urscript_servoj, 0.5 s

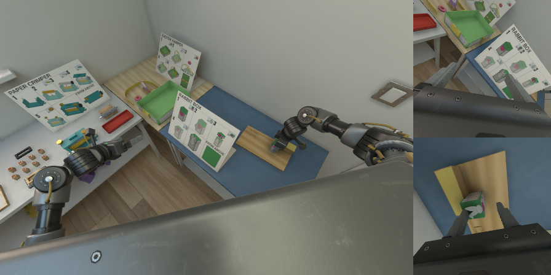R joints 31 54 -54 76 -61 -30 52, 440 -493 855, 8 -6 -99, -66 75 -10, 64. L joints 4 26 0 109 -55 -32 -113, 538 251 1024, 68 -46 -56, -31 -88 35, 110. Torso joints 946. Camera 117 -14 1626, 51 -11 -85, -21 -98 0
servoj([0.5389, 0.9355, -0.9378, 1.3315, -1.0672, -0.5205, 0.9162]) # right
rq_move(107) # right
servoj([0.0725, 0.4613, 0.0067, 1.8999, -0.9513, -0.5574, -1.9788]) # left
rq_move(0) # left
set_torso([0.946])

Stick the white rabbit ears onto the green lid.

servoj([0.6129, 0.8937, -0.9410, 1.1431, -1.1241, -0.4087, 0.8125]) # right
